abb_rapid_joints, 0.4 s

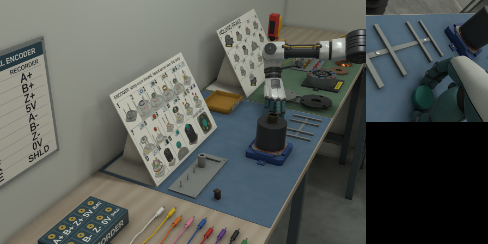R joints 19 49 55 81 -95 -106, 348 -524 15, 0 0 -100, 18 98 0, 46, tips 15 16 124, 23 77 125, 6 77 125, -10 40 66, -22 39 60. Torso joints 453. Base. Camera 1015 934 797, -18 -87 -46, -98 20 0
MoveAbsJ [18.6,49.2,55.3,81.4,-94.7,-105.6], vmax, fine, tool0;
g_MoveTo 46.5;
Set_thumb [15.0,15.9,124.4];
Set_index [23.5,77.2,125.4];
Set_middle [6.1,77.5,125.1];
Set_ring [-10.1,40.4,66.1];
Set_little [-21.6,39.2,59.7];
Set_torso [452.6];
Set_base [0.0,0.0,0.0];

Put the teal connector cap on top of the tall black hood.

MoveAbsJ [18.5,49.2,55.4,81.4,-94.7,-105.5], vmax, fine, tool0;
g_MoveTo 36.1;
Set_thumb [15.0,20.9,124.4];
Set_index [23.5,72.2,125.4];
Set_middle [6.1,72.5,125.1];
Set_ring [-10.2,40.0,65.7];
Set_little [-21.3,39.3,59.7];
